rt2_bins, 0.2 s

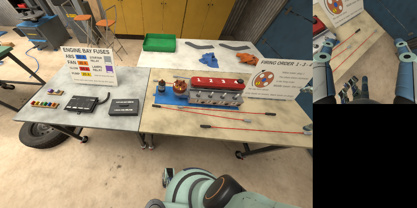R 280 -341 395, 32 -60 -73, -93 -35 -11, 142, tips 0 -82 147, 71 41 147, -71 41 147. Base. Head 5 56. Camera 42 217 696, 56 5 -82, 9 -100 0

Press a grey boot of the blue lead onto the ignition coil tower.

0 128 128 128 128 128 128 0 128 128 128 128 128 128 128 128 128 137 135 123 128 128
